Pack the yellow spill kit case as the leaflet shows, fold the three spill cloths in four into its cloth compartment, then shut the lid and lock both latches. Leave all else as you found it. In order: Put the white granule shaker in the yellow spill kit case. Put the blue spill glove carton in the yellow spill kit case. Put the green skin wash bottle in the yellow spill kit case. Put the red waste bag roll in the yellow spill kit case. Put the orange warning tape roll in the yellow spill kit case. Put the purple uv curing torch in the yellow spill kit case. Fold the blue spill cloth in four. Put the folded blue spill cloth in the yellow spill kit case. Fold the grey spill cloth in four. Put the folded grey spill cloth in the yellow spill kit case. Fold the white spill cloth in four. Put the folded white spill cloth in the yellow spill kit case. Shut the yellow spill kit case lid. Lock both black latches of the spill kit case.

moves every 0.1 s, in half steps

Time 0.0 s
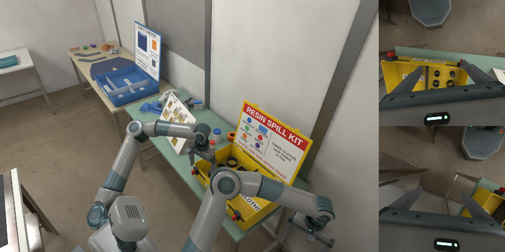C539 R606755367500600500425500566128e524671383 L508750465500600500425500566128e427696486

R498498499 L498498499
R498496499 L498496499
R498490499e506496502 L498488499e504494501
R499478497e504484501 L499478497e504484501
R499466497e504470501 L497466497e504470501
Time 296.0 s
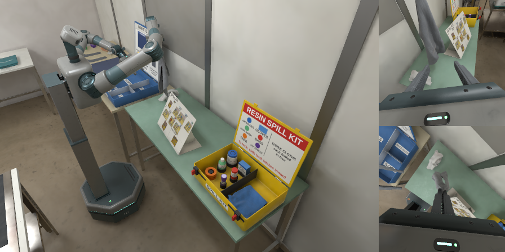C539 R436684693509599512590497456003e440637603 L387726717570558458449500414081e265669780

hold
hold
hold
hold
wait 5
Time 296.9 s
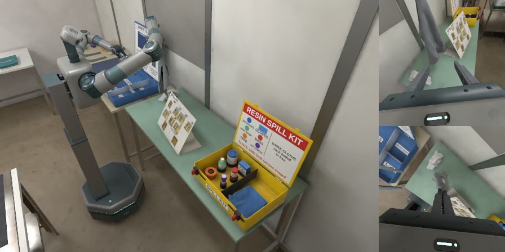C539 R436684693509599512590497456003e440637603 L387726717570558458449500414081e265669780

R498498495500498500500 L499500496500500500490
R496498492500494500500
R493498489500490500500 L499502496501502498500
R493500485501484498500 L502504494501504498500
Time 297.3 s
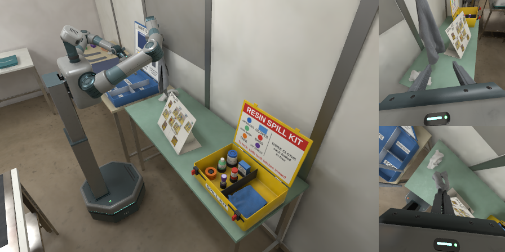C539 R435684693508599512591497459003e440637602 L387726717570557458448500414071e265670780

R489500482501476498500 L503506492499506497500
R486500478501470498500 L503508492498508499500
R484498473501464498500 L503510492498510499500
R480498472501462498500 L503510491499512497500
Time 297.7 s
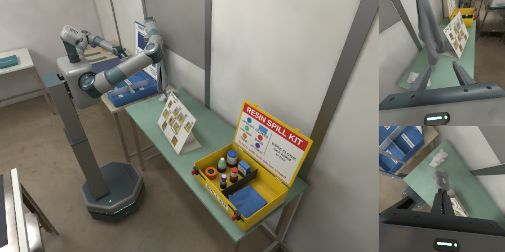C539 R433685690508599514597496476003e441639599 L388728716569556454444500417071e265671780

R481500470501460498500 L503512491499512497500
R481500470501458498500 L503512491499512497500
R481500470499458497500 L503512491499510497500
R481500470499458497500 L503512491499510497500
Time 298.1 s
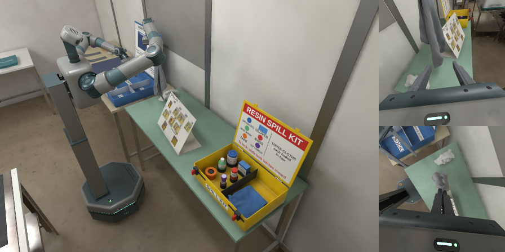C539 R430685685506599515600494499003e443641595 L389730715566555449439500421071e267674781

R479500469499458497500e505508479 L503514492499512497500
R479500469501458498500 L503514492500512500500
R479500469501458498500 L503514492500512500500
R479500469501460498500 L503510491499512497500
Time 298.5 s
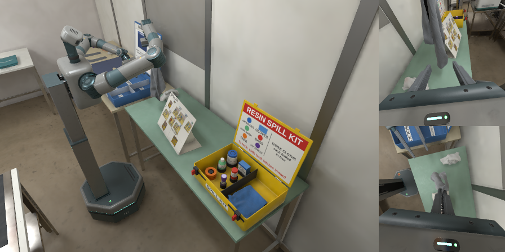C539 R427685681503599516597493523003e444642591 L389733714563554444434500425071e269678781

R481500470499460497500 L503512491499510497500
R481500470499460497500 L503512492499510497500e516520503
R480500472499460497500 L503512492499510497500e516516501
R482500473500464500500 L502512494501510498500
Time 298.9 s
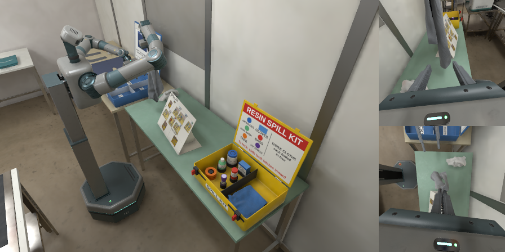C539 R424685677501599517589491544003e446644587 L390735714560553440430500429071e270681781

R483500475500468500500 L502510494500510500500
R488498479500474500500 L502508494
R491498484501482498500 L501504496500504500500
R493498489501488498500 L499502496
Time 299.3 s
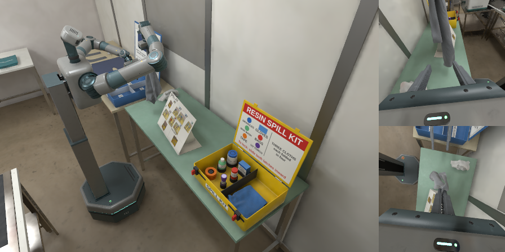C539 R422686674499599517582491557003e446645585 L390737713558553438427500432071e272683781

hold
hold
hold
L499498496500502500500
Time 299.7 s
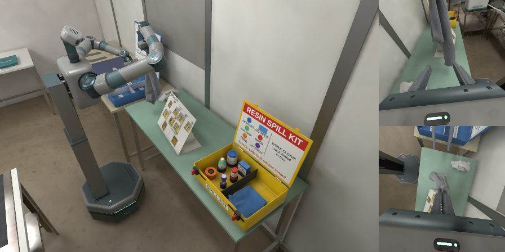C539 R422686673499599517581491558003e446646585 L390737713558553438427500432071e272683781

hold
hold
L499498497
hold
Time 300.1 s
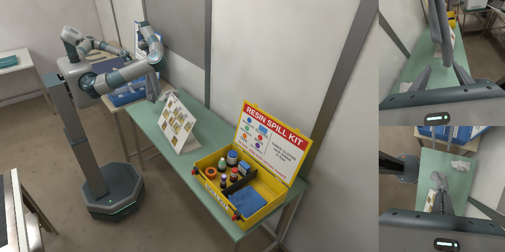C539 R422686673499599517581491558003e446646585 L390737713557553437426500433071e272683781

hold
hold
hold
hold
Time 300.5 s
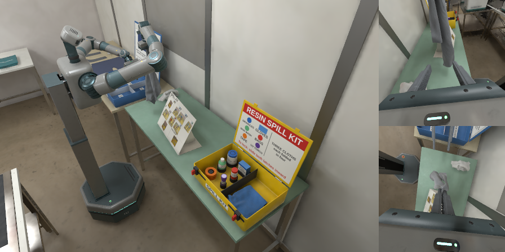C539 R422686673499599517581491558003e446645585 L390737713557553437426500433071e272683781

hold
hold
hold
hold
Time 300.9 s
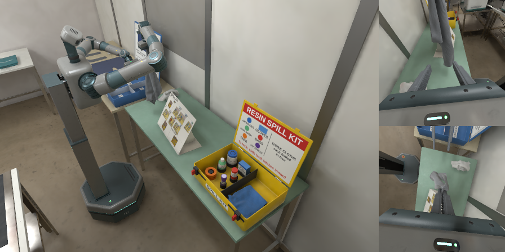C539 R422686673499599517581491558003e446645585 L390737713557553437426500433071e272683781

hold
hold
hold
hold
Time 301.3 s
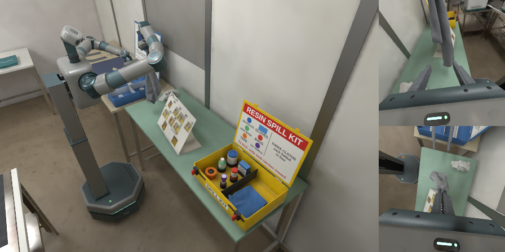C539 R422686673499599517581491558003e446645585 L390737713557553437426500433071e272683781

hold
hold
hold
hold
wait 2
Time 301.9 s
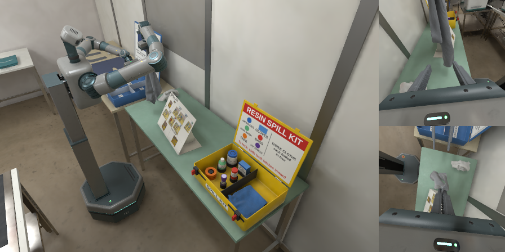C539 R422686673499599517581491558003e446645585 L390737713557553437426500433071e272683781

hold
hold
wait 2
L499498497500500500466
R499498497500498500500 L499498496
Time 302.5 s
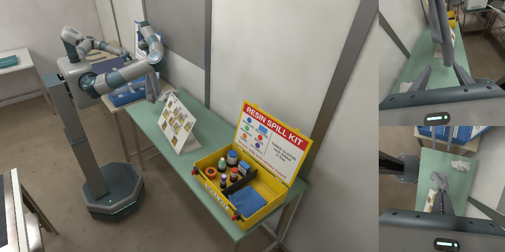C539 R422686673499599517581491558003e446645585 L390737713557553437426500433069e272683781

R499498497500494500500 L502498494
R500498500500490500500 L503496492498500499500
R502498501500484500500 L506494489499502497500
R505498504500478500500 L507490486497504497500
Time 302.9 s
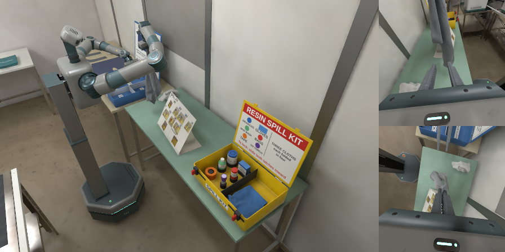C539 R422686674499599517578491562003e447646586 L391736712557552437426500433037e273684781

R505498504500472500500 L510488484
R506500506500468500500 L511486481497506497500
R508498507500464500500 L514486479497506497500
R508498507500460500500 L514486477495506496500
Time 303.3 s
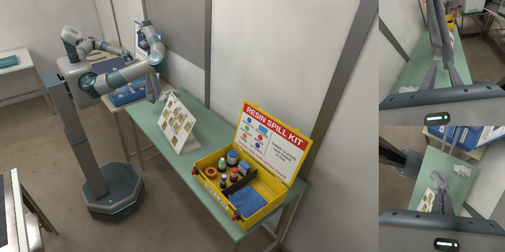C539 R423686675496599516566491574003e447648587 L393735710556550434424500435037e276685781

R507498509500460500500 L514486477495506496500
R507498509500460500500 L512486477495506496500
R507498509500460500500 L512486477495508496500
R508498507502460501500e500508517 L514486477
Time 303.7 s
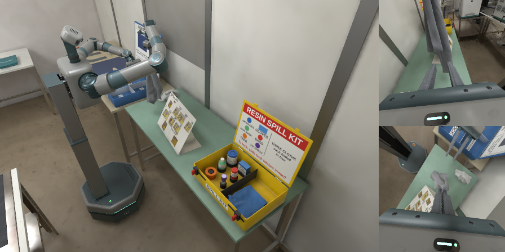C539 R425686677492599514548491587003e447650591 L395733707555547431422500438037e279687781

R508498507503460499500e497494509 L514484477497506497500
R508498507501460498500e495488509 L514484477497506497500
R508496507501460498500e493486514 L512484477495508496500
R508496507500460500500 L512486477495508496500
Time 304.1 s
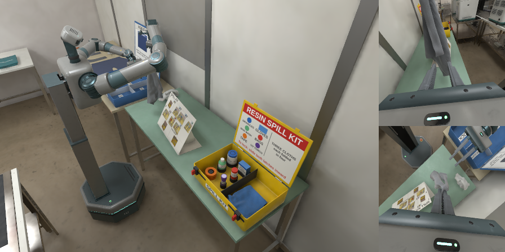C539 R426685679489599512526491596003e447649592 L398730704553545428419500441037e283688781

R507498509500460500500 L512486477494508498500
R507500509500460500500e497500522 L516486478495506496500
R508500507500460500500e493488519 L515484480495506496500
R509498505500460500500e492486516 L514486477495506496500
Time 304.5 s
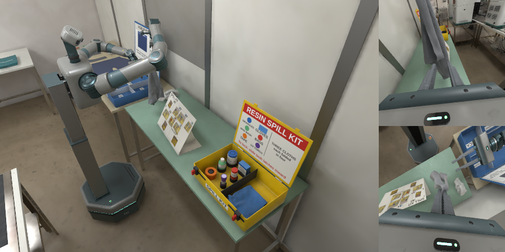C539 R428686681486599509504491600003e446648595 L400728701551542424417500444037e287690781

R506496506500460500500e493494521 L512484477497506497500
R506496506500462500500e492492523 L512486479497506497500
R506498506500466500500e492486518 L511488481497506497500
R507498505500472500500e492488516 L510490484
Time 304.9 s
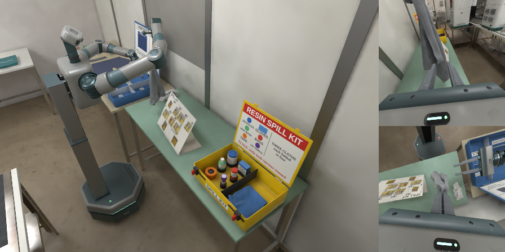C539 R429685682484599506482491598003e445646598 L402726697548539422415500447037e290691780

R505498504501476498500e494494511 L507490486496504499500
R504498501501484498500 L504492489
R501498498500488500500
R501498498500494500500
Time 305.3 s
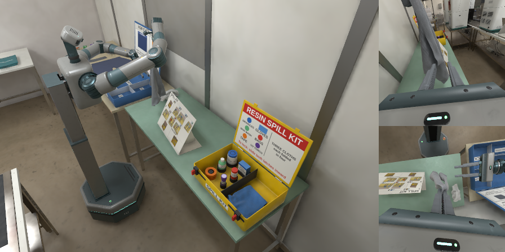C539 R430685683484599504471491595003e444645599 L404725696547538420414499449037e292692780

R499498497 L499498496
hold
hold
hold
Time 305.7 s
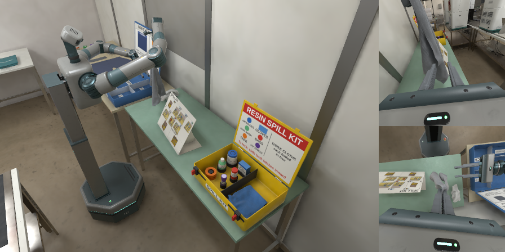C539 R430685683484599504470491595003e444645599 L404725696547537420414499449037e293692780

hold
hold
hold
hold
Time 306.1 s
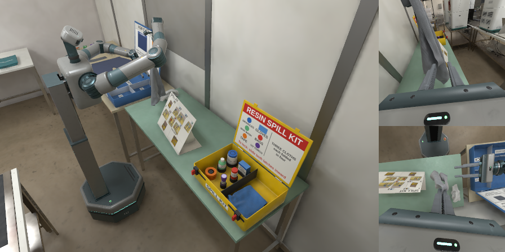C539 R430685683484599504470491595003e444645599 L404725696547537420414499449037e293692780

hold
hold
hold
hold
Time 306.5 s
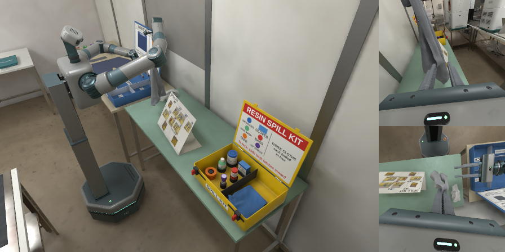C539 R430685683484599504470491595003e444645599 L404725696547537420414499449037e293692780

hold
hold
hold
hold
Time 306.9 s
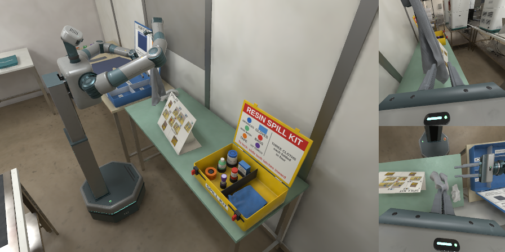C539 R430685683484599504470491595003e444645599 L404725696547537420414499449037e293692780

hold
hold
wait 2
L502500494
L507504492
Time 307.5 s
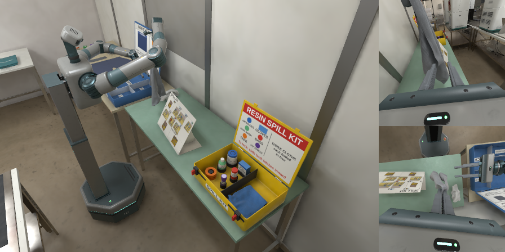C539 R430685683484599504470491595003e444645599 L404725695547537420414499449037e293692780

L516510484
L524514479
L530518474
L531518473501500498500
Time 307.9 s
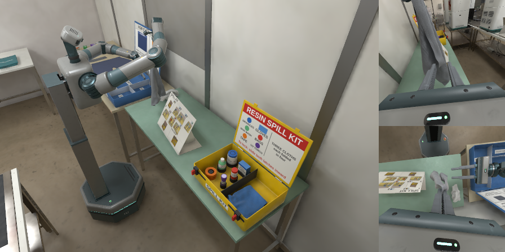C539 R430685683484599504470491595003e444645599 L408728693547537420414499449037e297694779

L529518470
L525516471
L519514469e537504490
L517512470
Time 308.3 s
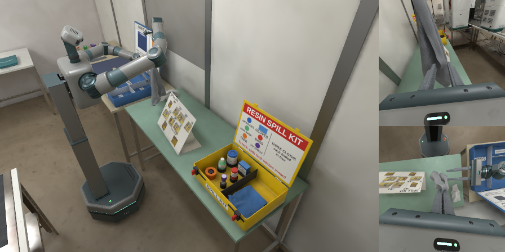C539 R430685683484599504470491595003e444645599 L412731688547537420414500449037e303696777

L516512467
L515512469
L513508475
L508504482
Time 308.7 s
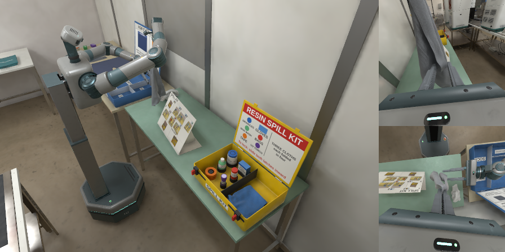C539 R430685683484599504470491595003e444645599 L415733684547537420414500449037e308696776

L503502491
hold
hold
hold
hold
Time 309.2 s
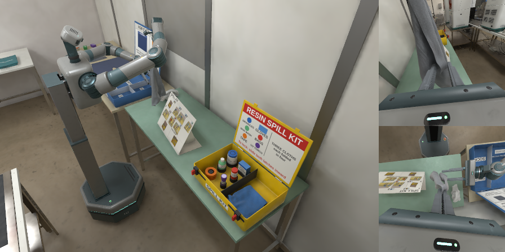C539 R430685683484599504470491595003e444645599 L415733683547537420414500449037e308696776

hold
hold
L498498499
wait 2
L499498497500500500464
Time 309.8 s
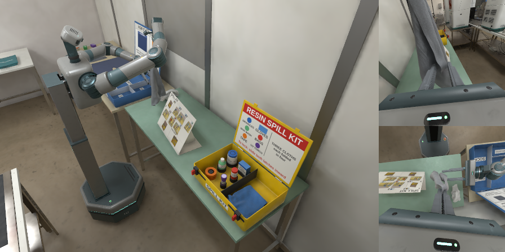C539 R430685683484599504470491595003e444645599 L415733683547537420414500449037e308696776

hold
hold
hold
hold
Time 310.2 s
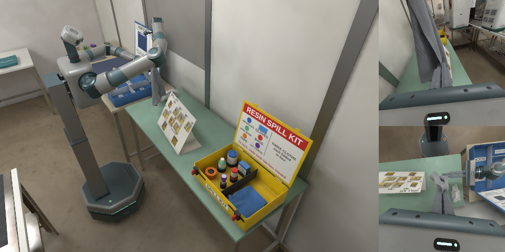C539 R430685683484599504470491595003e444645599 L415733683547537420414500449002e308696776

hold
hold
hold
hold
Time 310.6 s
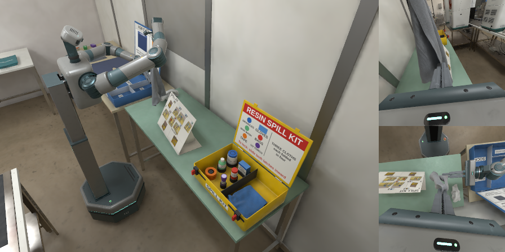C539 R430685683484599504470491595003e444645599 L415733683547537420414500449002e308696776

hold
hold
hold
hold
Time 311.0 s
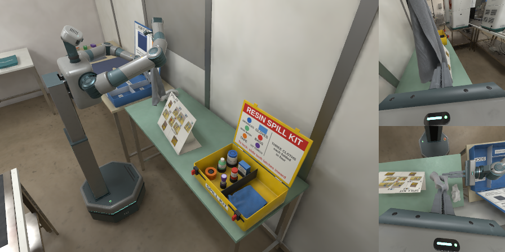C539 R430685683484599504470491595003e444645599 L415733683547537420414500449002e308696776

hold
hold
hold
hold
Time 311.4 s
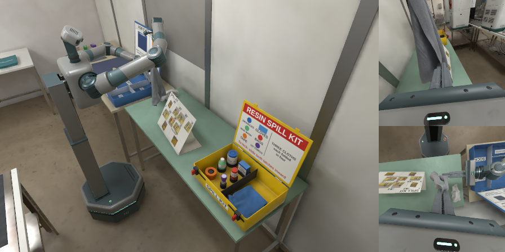C539 R430685683484599504470491595003e444645599 L415733683547537420414500449002e308696776

hold
hold
hold
hold
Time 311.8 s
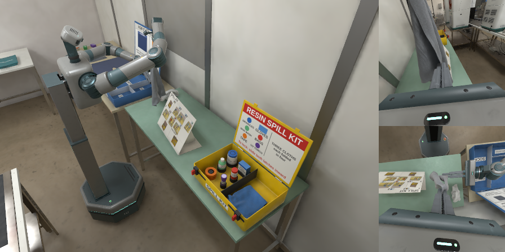C539 R430685683484599504470491595003e444645599 L415733683547537420414500449002e308696776

R497500497500502500500 L494498500502500501500
R494500494500506500500 L490496503503500503500
R491502490502512501500 L484494509507500505500
R486504485502518501500 L476492513511498506500
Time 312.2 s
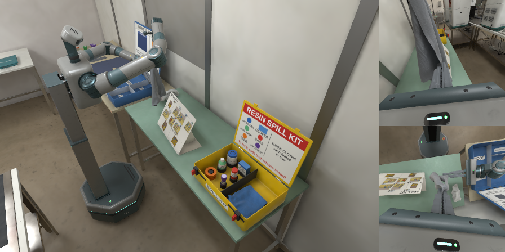C539 R430686683484599505474491596003e444645598 L414733684547540421414500449002e308694776

R481508481502524501500 L468490521514498509500
R476510477500530500500 L461486527518498510500
R474512476500536500500 L455484531521500514500
R473512474500538500500 L452484534523500514500
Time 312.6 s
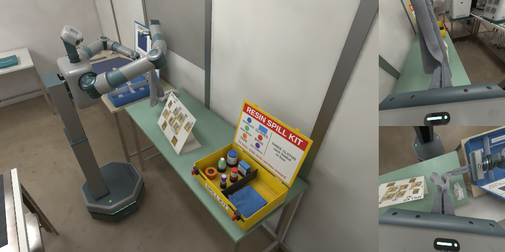C539 R426688680485599508491490599003e445645593 L408731689545550426415500448002e304684778

R473514474502540501500 L450484534523498514500
R473514474502540501500 L450486534523498514500e474422502
R471514473502540501500 L453482532523498512500e475426500
R471514473502538501500 L453480532523498514500e478428497
